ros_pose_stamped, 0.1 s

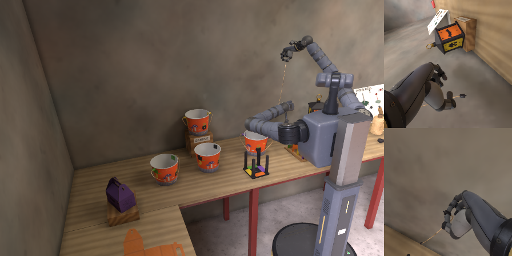R 693 -116 592, 27 23 -94, 95 8 29, 1, tips 19 34 106, 18 56 108, 7 45 63, -11 43 56, -22 42 51. L 659 -129 233, 92 -5 -39, 5 100 0, 20, tips 17 -23 106, 17 -71 108, 6 -44 74, -10 -41 66, -22 -39 59. Base. Camera -1065 1021 1063, 88 -21 -43, -27 -96 -7
right_pose: {position: {x: 0.6927, y: -0.1157, z: 0.5916}, orientation: {x: 0.656, y: 0.733, z: 0.177, w: 0.023}}
right_gripper: {position: 0.0012}
right_thumb: {thumb_x: 0.0185, thumb_y: 0.0344, thumb_z: 0.1057}
right_index: {index_x: 0.0185, index_y: 0.0563, index_z: 0.1080}
right_middle: {middle_x: 0.0066, middle_y: 0.0449, middle_z: 0.0625}
right_ring: {ring_x: -0.0105, ring_y: 0.0430, ring_z: 0.0561}
right_little: {little_x: -0.0222, little_y: 0.0422, little_z: 0.0511}
left_pose: {position: {x: 0.6588, y: -0.1292, z: 0.2332}, orientation: {x: 0.022, y: 0.834, z: -0.016, w: 0.551}}
left_gripper: {position: 0.0198}
left_thumb: {thumb_x: 0.0165, thumb_y: -0.0226, thumb_z: 0.1064}
left_index: {index_x: 0.0167, index_y: -0.0712, index_z: 0.1080}
left_middle: {middle_x: 0.0060, middle_y: -0.0437, middle_z: 0.0742}
left_ring: {ring_x: -0.0101, ring_y: -0.0406, ring_z: 0.0663}
left_little: {little_x: -0.0217, little_y: -0.0389, little_z: 0.0594}
base: {forward: 0.0000, left: 0.0000, turn_left: 0.000}

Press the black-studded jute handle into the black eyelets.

right_pose: {position: {x: 0.6926, y: -0.1156, z: 0.5915}, orientation: {x: 0.656, y: 0.733, z: 0.177, w: 0.023}}
right_gripper: {position: 0.0000}
right_thumb: {thumb_x: 0.0190, thumb_y: 0.0414, thumb_z: 0.1019}
right_index: {index_x: 0.0202, index_y: 0.0479, index_z: 0.1030}
right_middle: {middle_x: 0.0066, middle_y: 0.0450, middle_z: 0.0624}
right_ring: {ring_x: -0.0107, ring_y: 0.0432, ring_z: 0.0560}
right_little: {little_x: -0.0219, little_y: 0.0423, little_z: 0.0512}
left_pose: {position: {x: 0.6651, y: -0.1316, z: 0.2273}, orientation: {x: 0.022, y: 0.834, z: -0.017, w: 0.551}}
left_gripper: {position: 0.0195}
left_thumb: {thumb_x: 0.0165, thumb_y: -0.0225, thumb_z: 0.1064}
left_index: {index_x: 0.0165, index_y: -0.0712, index_z: 0.1079}
left_middle: {middle_x: 0.0058, middle_y: -0.0439, middle_z: 0.0739}
left_ring: {ring_x: -0.0101, ring_y: -0.0406, ring_z: 0.0664}
left_little: {little_x: -0.0215, little_y: -0.0390, little_z: 0.0594}
base: {forward: -0.0001, left: 0.0000, turn_left: 0.001}
